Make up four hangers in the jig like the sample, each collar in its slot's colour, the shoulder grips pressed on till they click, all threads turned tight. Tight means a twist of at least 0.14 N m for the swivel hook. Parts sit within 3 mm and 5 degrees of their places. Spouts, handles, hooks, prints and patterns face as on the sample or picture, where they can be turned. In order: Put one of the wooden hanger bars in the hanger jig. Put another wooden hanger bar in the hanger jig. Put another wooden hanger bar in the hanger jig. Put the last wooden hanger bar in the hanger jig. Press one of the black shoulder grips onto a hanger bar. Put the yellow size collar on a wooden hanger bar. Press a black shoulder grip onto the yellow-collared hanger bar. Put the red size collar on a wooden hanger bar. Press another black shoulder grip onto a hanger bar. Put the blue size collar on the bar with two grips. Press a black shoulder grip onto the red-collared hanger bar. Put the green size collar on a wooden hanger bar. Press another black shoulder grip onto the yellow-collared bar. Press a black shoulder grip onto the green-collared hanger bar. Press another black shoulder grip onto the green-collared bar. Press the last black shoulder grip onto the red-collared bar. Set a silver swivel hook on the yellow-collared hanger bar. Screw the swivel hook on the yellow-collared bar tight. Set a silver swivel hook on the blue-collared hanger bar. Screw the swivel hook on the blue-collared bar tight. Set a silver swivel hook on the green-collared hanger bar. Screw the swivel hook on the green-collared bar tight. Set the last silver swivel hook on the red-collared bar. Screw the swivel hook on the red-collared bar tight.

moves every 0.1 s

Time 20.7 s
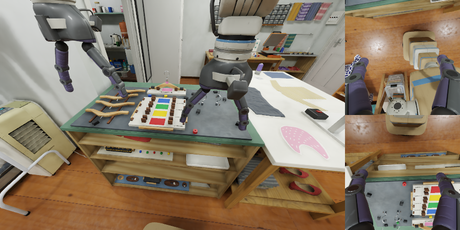C539 R528548302500600500402500519126t500426646i500574647e561481253 L456530311500600500598500481126t500575646i500426647e430471261 E511538

R501499498t500501500i500499500 L501499498t500499500i500501500
Rt500512500i500488500 L501502501500497500500t500488500i500512500
L502507504500493500500i500512500e497503507
Rt500510499i500490499 L504513509500485500500t500490500i500511500e495505512
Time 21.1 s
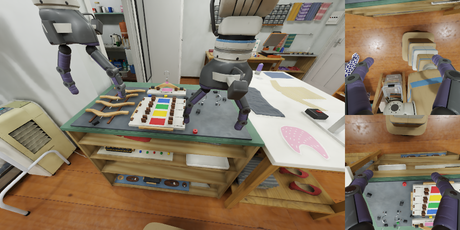C539 R528548302500600500402500519109t500437646i500562647e561481253 L456532312500600500599500488109t500563646i500437647e429471263 E511538

Rt500507499i500490499 L505519514500478500500t500493500i500511500e494507519
Rt500506500i500489500 L505519514500478500500t500494500i500511500e494509521
Rt500505500i500488500 L504515510501485500500t500495500i500511500
Rt500506500i500488500 L503508504501491500500t500494500i500511500
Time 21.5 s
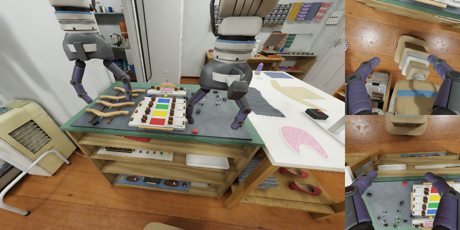C539 R528548301500600500402500519088t500445646i500549647e561481253 L458539318500600500599500514089t500556647i500450647e427474269 E511538

Rt500507500i500488500 Lt500493500i500511500
Rt500508500i500488500 Lt500492500i500511500
Rt500508500i500488500 Lt500492500i500511500
Rt500508500i500488500 Lt500492500i500512500
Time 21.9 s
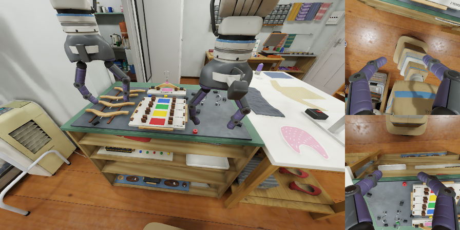C539 R528548301500600500402500519064t500455646i500535647e561481253 L458540318500600500599500516065t500546647i500464647e426475271 E511538

Rt500508500i500490500 Lt500492500i500505500
Rt500510500i500495500 Lt500493500i500506500
R501498498t500512500i500496500 L502498498t500489500
R502498497t500512500 L502497497t500496499i500508498
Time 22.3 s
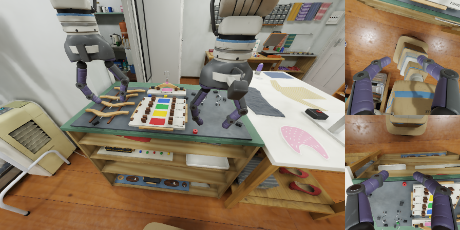C539 R528547301500600500402500519043t500468646i500527647e561481253 L458539318500600500599500516047t500534647i500471647e426475270 E511538

Rt500504499i500491498 Lt500484496i500524492
R501499498t500513496i500476492 Lt500494499i500507499
Rt500506499i500493498 Lt500485497i500514496
Rt500500501i500509502 Lt500504502i500486504
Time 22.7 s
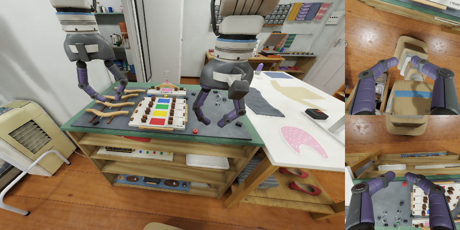C539 R528547301500600500402500519019t500478644i500513643e562480253 L458539317500600500599500516019t500521644i500486643e426475270 E511538

R501496498e499499502 L500496499e502498502
R501490498e499495504 L501490498e502493502
R501484498e498489504 L501484498e502486502
R501479498e497484504 L501479498i500498500e503482502
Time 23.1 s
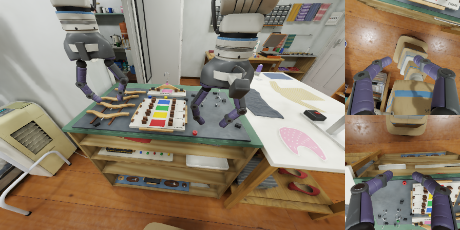C539 R528547301500600500402500519035t500474646i500526646e561482254 L458539318500600500599500516041t500529646i500471647e426476270 E511538

R501474499e495481502 L501474499e505478500
R501470499e492479500 L501469499e508476498
R501473499e494480501 L501472498e506477500
R501477498e497481502 L501476498e502479502
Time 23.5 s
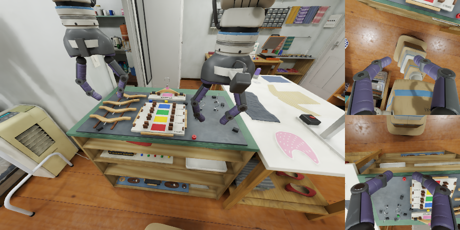C539 R528546303500600500402500519035t500474646i500526646e559483255 L458537319500600500599500516042t500529646i500471647e428476271 E511538

R501479498e498481503 L501478499e501480502
R501478498e498481502 L501477499e502479501
R501477498e497481502 L501477498e502479501
R501476498e497480502 L501476498e502479502
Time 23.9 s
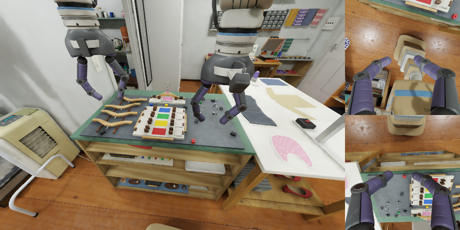C539 R528546303500600500402500519035t500474646i500526646e559484256 L458537319500600500599500516042t500529646i500471647e429476271 E511538

R501477499e498481502 L501477498e502479502
R501477499e498481502 L501477499e502479502
R501478498e498481502 L501478499e502479502
R501477498e498480501 L501476498e503479501
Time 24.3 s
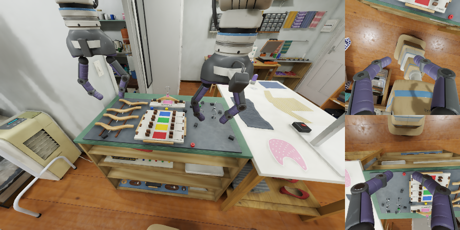C539 R528546303500600500402500519035t500474646i500526646e559484257 L459538320500600500599500516042t500529646i500471647e429476272 E511538

R501478498e499480501 L501478498e502480502
R501477498e498480501 L501477498e502479502
R501477498e499479501 L501477498e502479502
R501477498e499479501 L501476498e502479502
